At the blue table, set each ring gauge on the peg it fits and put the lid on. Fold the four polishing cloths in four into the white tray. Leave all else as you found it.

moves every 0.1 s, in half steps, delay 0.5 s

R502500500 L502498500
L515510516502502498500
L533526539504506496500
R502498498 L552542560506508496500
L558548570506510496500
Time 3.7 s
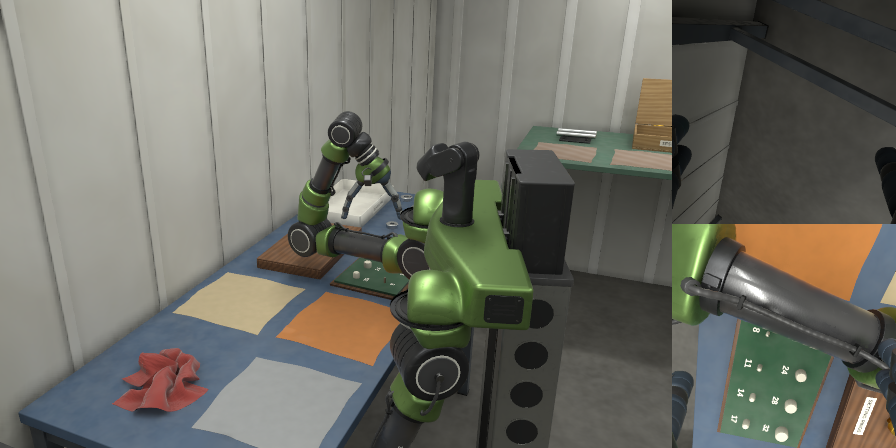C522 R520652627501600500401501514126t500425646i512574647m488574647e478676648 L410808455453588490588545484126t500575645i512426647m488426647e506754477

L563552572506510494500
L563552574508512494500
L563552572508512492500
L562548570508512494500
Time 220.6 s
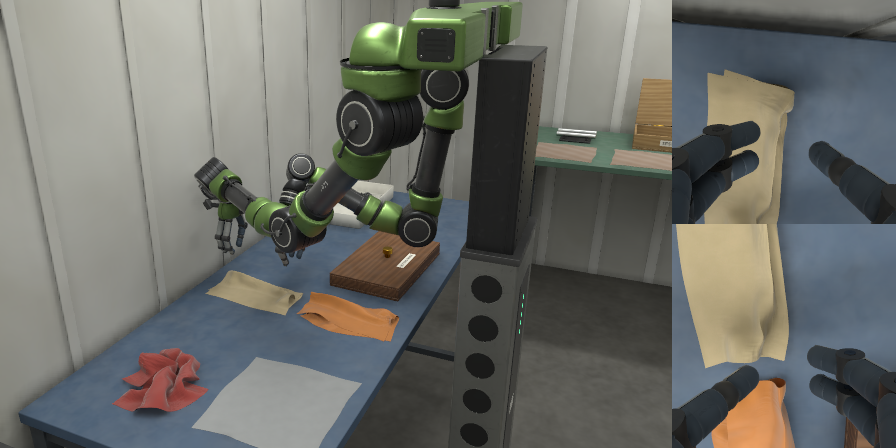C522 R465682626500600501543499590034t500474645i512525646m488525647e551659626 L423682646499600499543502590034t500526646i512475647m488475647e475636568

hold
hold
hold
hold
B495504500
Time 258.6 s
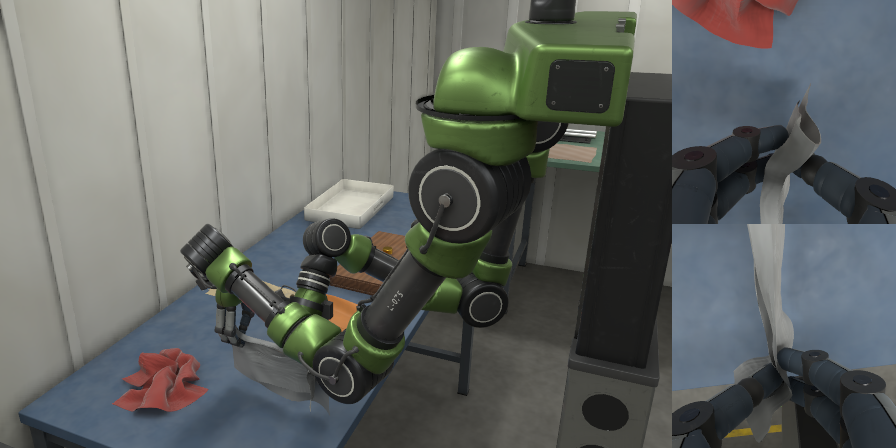C522 R484676498500600501545499589000t500491645i512504647m488503647e568658525 L445677517500600498545502589000t500505642i512494644m488493645e503648454

hold
hold
hold
hold
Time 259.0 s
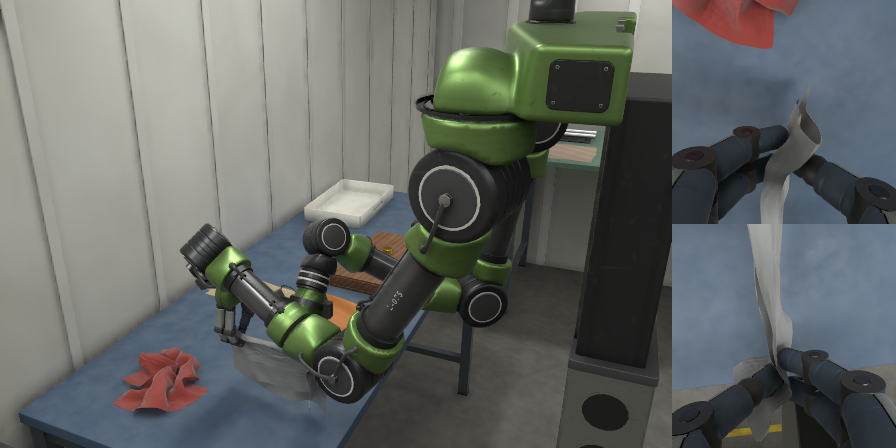C522 R484676498500600501545499589000t500491645i512504647m488503647e568658525 L445676517500600498545502589000t500505642i512494644m488493645e503648454

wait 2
R504512502492500502500 L502508504494498504500
R504522506484500507500 L506520506486498506500
R506530510480500509500 L508528508482500509500
R506530512478500511500 L510528510482500511500
R507528516482500509500 L510526514484500509500
R509526518486500506500 L513524518488500506500
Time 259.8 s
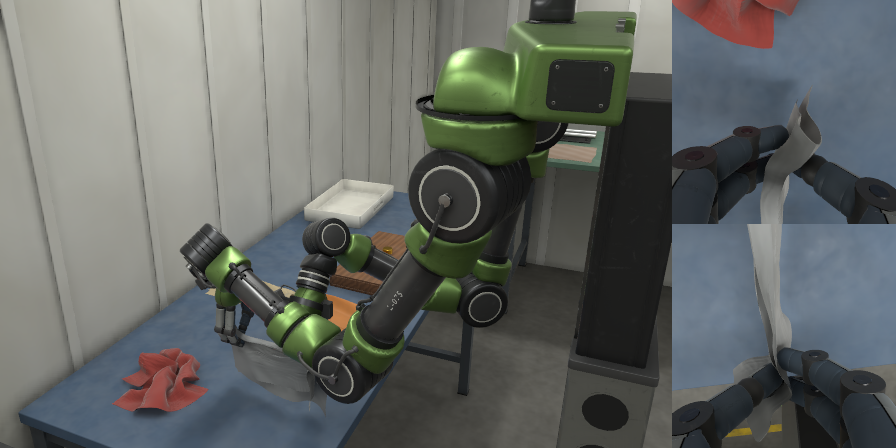C522 R484676498500600501545499589000t500491645i512504647m488503647e568658525 L445676517500600498545502589000t500505642i512494644m488493645e503648454

R513522522490500504500 L513520522492500504500
R513520522492500504500 L515518522494500504500
R515518523494500504500 L515516523494500504500
R515518525494500504500 L515516525494500504500t500487493
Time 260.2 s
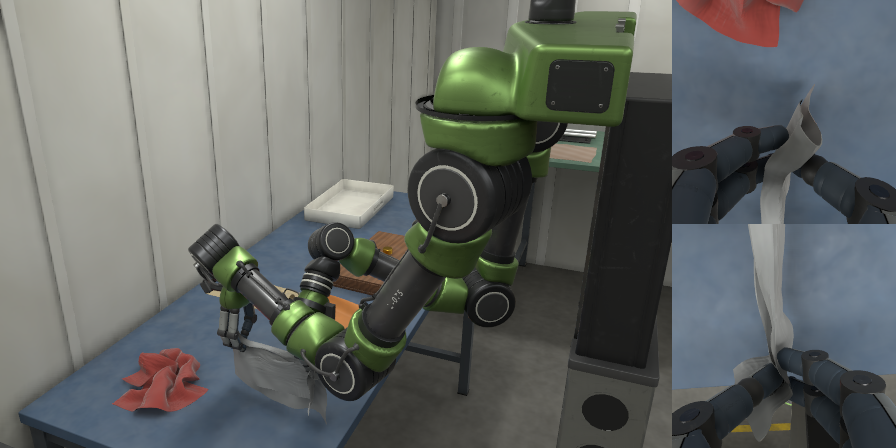C522 R484680499496600492545509589000t500491645i512504647m488503647e574659527 L446680518496599490544511589000t500505642i512494644m488493645e505648456

R515518527492500504500 L515518525494500504500
R515518527492500504500 L515518527494500504500
R515518527492500504500 L515520527492500504500
R517520527492500504500 L517518529492502504500
